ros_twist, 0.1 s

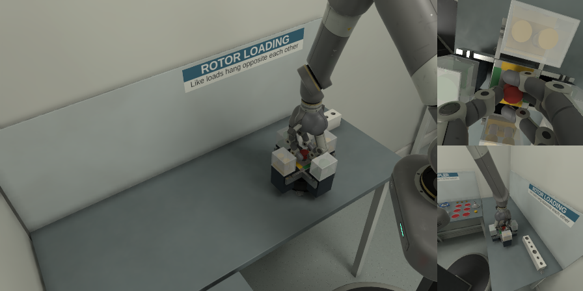R 344 -334 137, 0 0 -100, 80 -61 0, 26, tips 0 -21 174, 30 -2 173, 0 28 179, -30 -3 173. Base. Camera 412 621 980, 17 -74 -65, -98 -17 -6

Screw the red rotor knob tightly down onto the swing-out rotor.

twist: {linear: {x: 0.000, y: 0.000, z: 0.000}, angular: {x: 0.01, y: -0.02, z: -2.16}}
gripper: {position: 0.012}
thumb: {thumb_x: 0.000, thumb_y: 0.000, thumb_z: 0.000}
index: {index_x: 0.000, index_y: 0.000, index_z: 0.000}
middle: {middle_x: 0.000, middle_y: 0.000, middle_z: 0.000}
ring: {ring_x: 0.000, ring_y: 0.000, ring_z: 0.000}
cmd_vel: {linear: {x: 0.000, y: 0.000}, angular: {z: 0.00}}
